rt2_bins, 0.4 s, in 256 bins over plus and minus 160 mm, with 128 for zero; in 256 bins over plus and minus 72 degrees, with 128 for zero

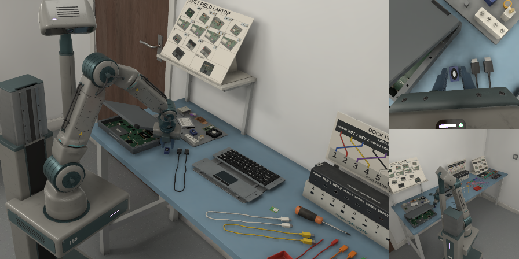R 135 482 33, -19 32 -93, 85 52 0, 29. Base. Camera 1124 -801 1013, -49 73 -48, 80 59 8

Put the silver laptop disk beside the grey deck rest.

0 134 144 149 125 126 136 94 128 128 128
